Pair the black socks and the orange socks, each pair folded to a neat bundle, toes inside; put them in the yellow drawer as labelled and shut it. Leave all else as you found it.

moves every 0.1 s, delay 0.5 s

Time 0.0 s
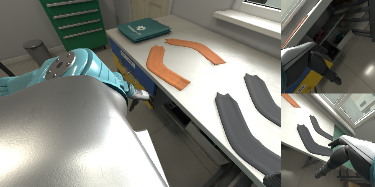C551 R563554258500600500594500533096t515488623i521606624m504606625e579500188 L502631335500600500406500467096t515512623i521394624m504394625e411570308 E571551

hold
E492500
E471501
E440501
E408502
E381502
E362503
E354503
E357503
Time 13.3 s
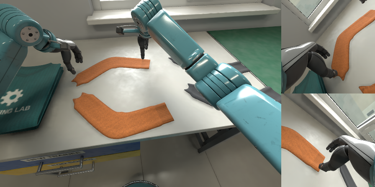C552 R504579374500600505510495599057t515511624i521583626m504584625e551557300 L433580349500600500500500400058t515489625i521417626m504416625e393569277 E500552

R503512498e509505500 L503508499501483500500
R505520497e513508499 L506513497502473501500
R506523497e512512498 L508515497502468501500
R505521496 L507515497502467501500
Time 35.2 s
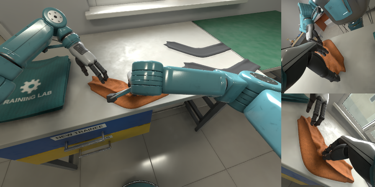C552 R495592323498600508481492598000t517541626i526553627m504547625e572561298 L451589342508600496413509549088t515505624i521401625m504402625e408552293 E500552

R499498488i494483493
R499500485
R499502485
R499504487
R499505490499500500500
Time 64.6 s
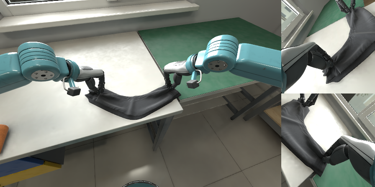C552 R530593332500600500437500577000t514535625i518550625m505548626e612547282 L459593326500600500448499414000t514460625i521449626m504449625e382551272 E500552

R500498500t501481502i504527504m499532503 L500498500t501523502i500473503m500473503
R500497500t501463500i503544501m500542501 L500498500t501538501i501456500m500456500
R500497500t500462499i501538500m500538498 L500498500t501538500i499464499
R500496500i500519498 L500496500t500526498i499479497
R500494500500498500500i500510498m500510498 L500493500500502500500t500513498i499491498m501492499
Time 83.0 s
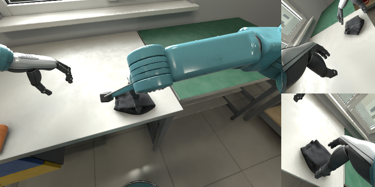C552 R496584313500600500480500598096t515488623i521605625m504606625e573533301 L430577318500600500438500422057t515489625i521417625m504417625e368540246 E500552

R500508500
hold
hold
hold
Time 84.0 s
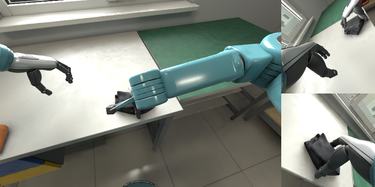C552 R496596313500600500480500598096t515488623i521605625m504606625e573540302 L430577318500600500438500422057t515489625i521417625m504417625e368540246 E500552

Rt500504500i500496500m500495500
Ri500496500m500494501
Rt500503500i500496500
Rt500503500i500496500m500495500
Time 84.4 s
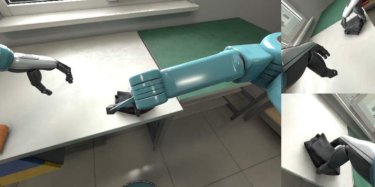C552 R496596313500600500480500598087t516498625i521599626m504601625e573540302 L430577318500600500438500422057t515489625i521417625m504417625e368540246 E500552

Rt500503500i500496500m500495500
Rt500503500i500496500m500495500
Rt500503500i500496500m500495500
Rt500503500i500496500m500495500
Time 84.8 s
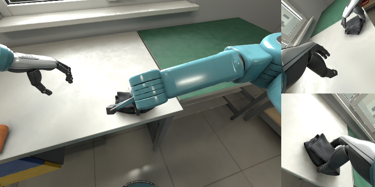C552 R496596314500600500480500598078t516502625i521593626m504596625e573540302 L430577318500600500438500422057t515489625i521417625m504417625e368540246 E500552

Rt500504500i500496500m500495500
Ri500496500m500495500
Rt500504500i500496500m500495500
Ri500495500m500495500
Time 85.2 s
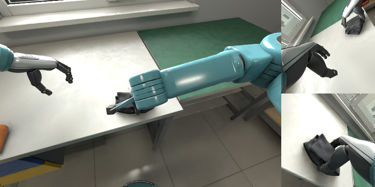C552 R496596314500600500480500598070t516504625i521589626m504591625e573540302 L430577318500600500438500422057t515489625i521417625m504417625e368540246 E500552

Rt500504500m500495500
Rt500504500i500495500m500495500
Rt500504500i500495500m500495500
Rt500504500i500495500m500495500
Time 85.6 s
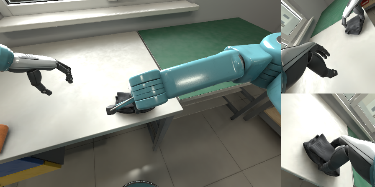C552 R496596314500600500480500598062t516508625i521585626m504586625e573540302 L430577318500600500438500422057t515489625i521417625m504417625e368540246 E500552

Rt500504500i500495500m500495500
Rt500504500i500495500m500495500
Rt500504500i500494500m500495500
Rt500505500i500494500m500495500
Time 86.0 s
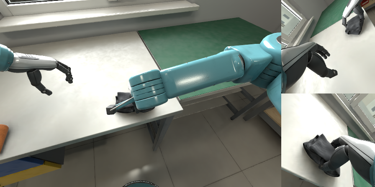C552 R496596314500600500480500598054t515511625i521581626m504580625e573540302 L430577318500600500438500422057t515489625i521417625m504417625e368540246 E500552

Rt500505500i500494500m500495500
Rt500505500i500493500m500495500
Rt500505500i500493500m500495500
Rt500506500i500493500m500495500
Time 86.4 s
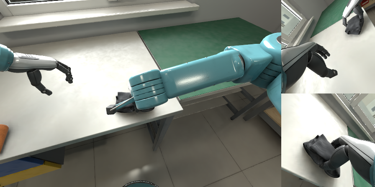C552 R496596314500600500480500598045t515515625i521577626m505574625e573540302 L430577318500600500438500422057t515489625i521417625m504417625e368540246 E500552

Rt500506500i500492500m500495500
Rt500506500i500492499m500495500
Rt500507500i500491499m499494500
Rt500507499i500492499m499494499
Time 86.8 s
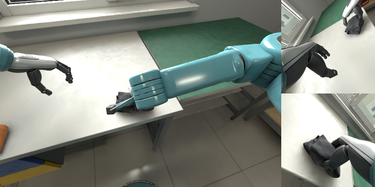C552 R496596314500600500480500598035t515520625i521572626m505568625e573540302 L430577318500600500438500422057t515489625i521417625m504417625e368540246 E500552

R500501500t500507499i500493499m500494499
Rt500508499i500493499m500494499
Rt500502500m500495500
Ri500494500m500495500
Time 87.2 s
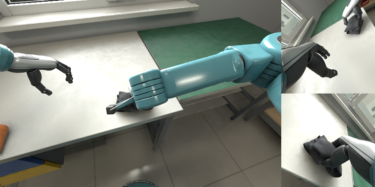C552 R496596314500600500480500598023t515525625i521565626m505562626e573540302 L430577318500600500438500422057t515489625i521417625m504417625e368540246 E500552

Ri500498499m500494499
Rt501503499m500493499
Rt501506499i499498499m500495499
Rt501513497i499492498m501497498
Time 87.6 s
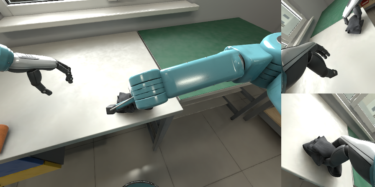C552 R496596313500600500480500598013t515528625i521558626m504556625e573540302 L430577318500600500438500422057t515489625i521417625m504417625e368540246 E500552

Rt502520495i499487496m501496497
Rt502524492i499485494m501494496
R500500500t503523493
R500491500t503522493
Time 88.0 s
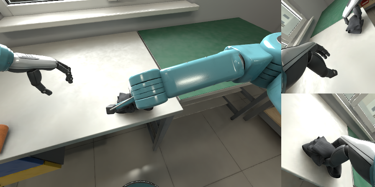C552 R496596314500600500480500598013t514526625i522557626m503552626e573540302 L430577318500600500438500422057t515489625i521417625m504417625e368540246 E500552

R500479500
R500468501
R500462501
R500460500e502476498
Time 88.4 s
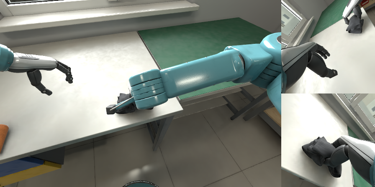C552 R496596313500600500480500598008t514529625i521553625m504552626e573540302 L430577318500600500438500422057t515489625i521417625m504417625e368540246 E500552

R500461500e501474497
R500467500
R500475500
R500486500
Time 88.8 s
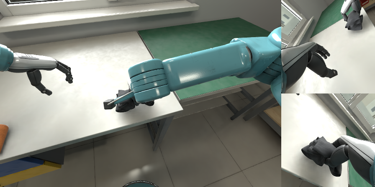C552 R496588313500600500480500598008t514530625i522553625m504553626e573536301 L430577318500600500438500422057t515489625i521417625m504417625e368540246 E500552

hold
hold
hold
hold
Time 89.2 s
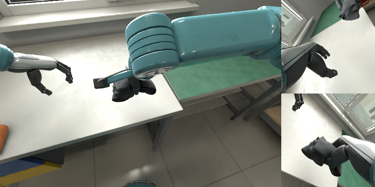C552 R496572313500600500480500598008t514530625i522553625m504553626e574526300 L430577318500600500438500422057t515489625i521417625m504417625e368540246 E500552

R500500500
hold
B500501500
B499502501
B498503501
B498504502
B497505502
B496506503
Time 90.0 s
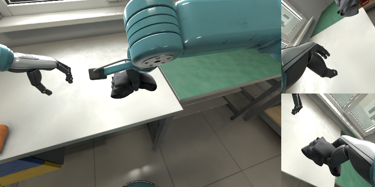C552 R496569313500600500480500598008t514530625i522553625m504553626e574524300 L430577318500600500438500422057t515489625i521417625m504417625e368540246 E500552

B496507503
B496507504
B495508504
B495508504
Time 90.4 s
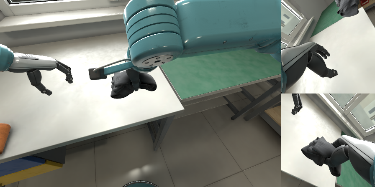C552 R496569313500600500480500598008t514530625i522553625m504553626e573524300 L430577318500600500438500422057t515489625i521417625m504417625e368540246 E500552

B495509504
B495509504
B495508504
B495508504
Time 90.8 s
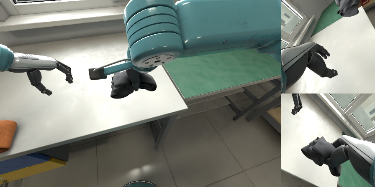C552 R496569313500600500480500598008t514530625i522553625m504553626e574524300 L430577318500600500438500422057t515489625i521417625m504417625e368540246 E500552

B496507504
B496507503
B497506503
B497505503
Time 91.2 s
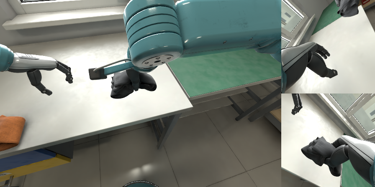C552 R496569313500600500480500598008t514530625i522553625m504553626e574524300 L430577318500600500438500422057t515489625i521417625m504417625e368540246 E500552

B498504502
B498503501
hold
hold
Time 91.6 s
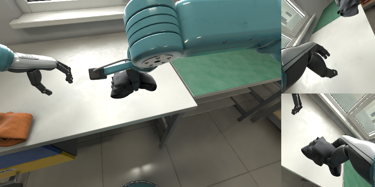C552 R496569313500600500480500598008t514530625i522553625m504553626e574524300 L430577318500600500438500422057t515489625i521417625m504417625e368540246 E500552

B500501501
B499502501
B498504502
B497505502
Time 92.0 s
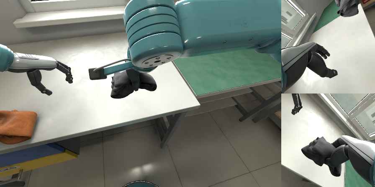C552 R496569313500600500480500598008t514530625i522553625m504553626e574524300 L430577318500600500438500422057t515489625i521417625m504417625e368540246 E500552

B496506503
B496506503
B496507503
B496508504
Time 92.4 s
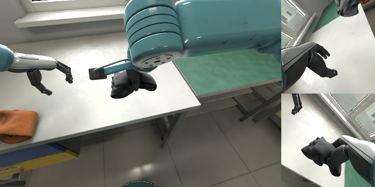C552 R496569313500600500480500598008t514530625i522553625m504553626e574524300 L430577318500600500438500422057t515489625i521417625m504417625e368540246 E500552

B495509504
B495509504
B495508504
B495508504
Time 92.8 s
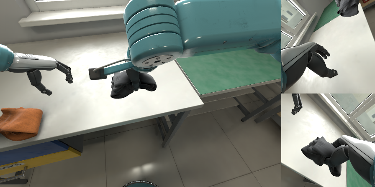C552 R496569313500600500480500598008t514530625i522553625m504553626e574524300 L430577318500600500438500422057t515489625i521417625m504417625e368540246 E500552

B495508504
B495508504
B496507504
B497506503
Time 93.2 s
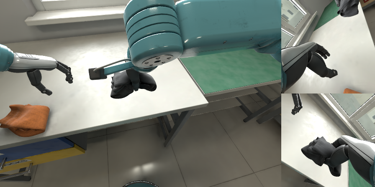C552 R496569313500600500480500598008t514530625i522553625m504553626e574524300 L430577318500600500438500422057t515489625i521417625m504417625e368540246 E500552

B497505502
B497504502
B498503502
hold
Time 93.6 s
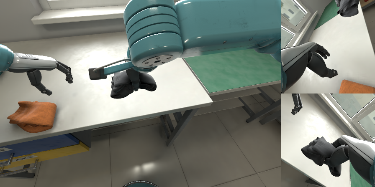C552 R496569313500600500480500598008t514530625i522553625m504553626e574524300 L430577318500600500438500422057t515489625i521417625m504417625e368540246 E500552

B500501500
hold
B499502501
B498504502
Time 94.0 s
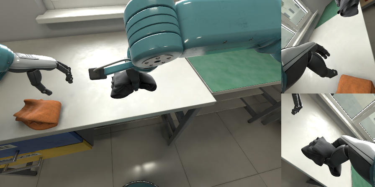C552 R496569313500600500480500598008t514530625i522553625m504553626e574524300 L430577318500600500438500422057t515489625i521417625m504417625e368540246 E500552

B497505502
B496505503
B496506503
B496507503
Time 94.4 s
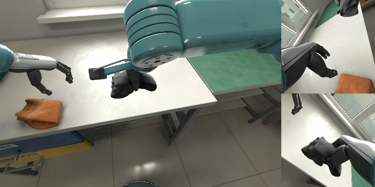C552 R496569313500600500480500598008t514530625i522553625m504553626e574524300 L430577318500600500438500422057t515489625i521417625m504417625e368540246 E500552

B496508504
B495509504
B495509504
B495508504
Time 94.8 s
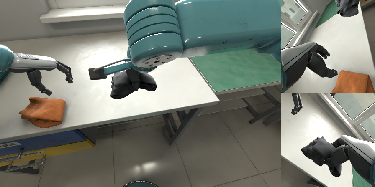C552 R496569313500600500480500598008t514530625i522553625m504553626e574524300 L430577318500600500438500422057t515489625i521417625m504417625e368540246 E500552

B495508504
B495508504
B496508504
B496507504
